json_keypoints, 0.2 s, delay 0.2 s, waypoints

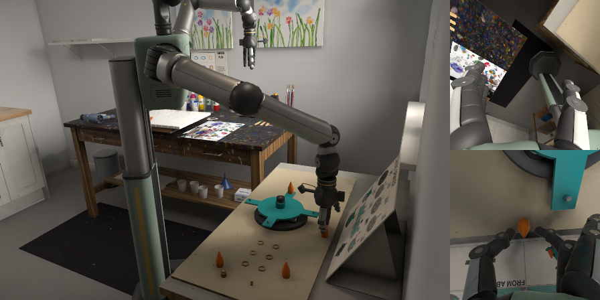R 591 -440 854, 1 1 -100, 49 87 2, 33, tips 0 -26 145, 23 101 131, 0 25 147, -23 99 132. L 425 387 1311, 0 0 -100, 0 -100 0, 126, tips 0 76 145, 23 -74 147, 0 -74 147, -23 -74 147. Base. Camera 267 -1434 1491, 0 94 -33, 100 -2 -5
{"right": {"points": [589.1, -441.3, 973.8, 577.7, -462.9, 853.3, 604.0, -416.5, 854.3], "thumb": [0.0, -26.1, 144.6], "index": [23.0, 101.0, 130.6], "middle": [0.0, 24.9, 146.6], "ring": [-23.0, 99.2, 132.1]}, "left": {"points": [425.5, 387.0, 1430.8, 425.3, 314.2, 1310.7, 425.3, 460.3, 1310.9], "thumb": [0.0, 75.7, 144.9], "index": [23.0, -74.1, 146.5], "middle": [0.0, -74.1, 146.5], "ring": [-23.0, -74.1, 146.5]}, "base": [0.0, 0.0, 0.000]}

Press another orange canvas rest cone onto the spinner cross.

{"right": {"points": [588.9, -441.2, 958.5, 578.6, -461.2, 838.1, 603.1, -418.2, 839.0], "thumb": [0.0, -23.6, 144.6], "index": [23.0, 103.3, 128.5], "middle": [0.0, 21.4, 146.6], "ring": [-23.0, 102.8, 128.5]}, "left": {"points": [425.7, 387.1, 1430.7, 425.6, 314.1, 1310.7, 425.5, 460.2, 1310.8]}, "base": [0.2, 0.1, 0.000]}
